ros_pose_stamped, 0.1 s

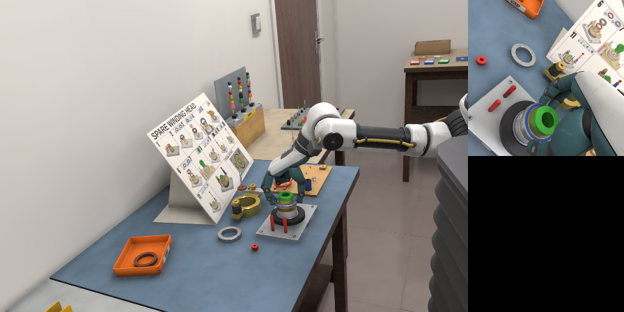R 419 -355 71, 0 0 -100, 100 -8 0, 50, tips 15 14 125, 24 80 126, 7 79 126, -10 42 57, -22 41 53. Base. Camera 344 560 567, 19 -91 -37, -98 -15 -13
pose: {position: {x: 0.4189, y: -0.3552, z: 0.0712}, orientation: {x: 0.735, y: 0.678, z: -0.002, w: 0.001}}
gripper: {position: 0.0503}
thumb: {thumb_x: 0.0152, thumb_y: 0.0140, thumb_z: 0.1245}
index: {index_x: 0.0239, index_y: 0.0795, index_z: 0.1255}
middle: {middle_x: 0.0065, middle_y: 0.0791, middle_z: 0.1256}
ring: {ring_x: -0.0100, ring_y: 0.0423, ring_z: 0.0575}
little: {little_x: -0.0215, little_y: 0.0408, little_z: 0.0526}
base: {forward: 0.0000, left: 0.0000, turn_left: 0.000}

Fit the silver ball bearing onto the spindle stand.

pose: {position: {x: 0.4189, y: -0.3552, z: 0.0658}, orientation: {x: 0.735, y: 0.678, z: -0.002, w: 0.001}}
gripper: {position: 0.0358}
thumb: {thumb_x: 0.0150, thumb_y: 0.0215, thumb_z: 0.1242}
index: {index_x: 0.0234, index_y: 0.0762, index_z: 0.1251}
middle: {middle_x: 0.0065, middle_y: 0.0755, middle_z: 0.1250}
ring: {ring_x: -0.0101, ring_y: 0.0426, ring_z: 0.0573}
little: {little_x: -0.0211, little_y: 0.0408, little_z: 0.0526}
